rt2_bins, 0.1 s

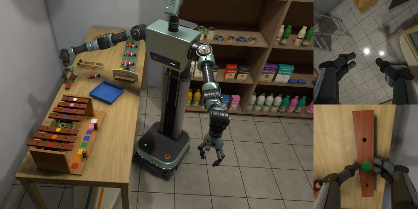R 331 -748 25, 0 0 -100, 53 -85 0, 31, tips 0 -23 145, 12 24 146, -12 25 146. L 632 544 307, 19 10 -98, -8 -99 -11, 45, tips 0 32 145, 12 -31 146, -12 -31 146. Base. Camera 1363 647 1260, -65 -36 -67, -53 85 5

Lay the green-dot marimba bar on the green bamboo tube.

0 131 132 139 128 128 128 223 128 128 128 128 128 128 128 128 128 128 128 128 128 128 128 163 128 128 128 128 128 128 128 128 128 128 128 128
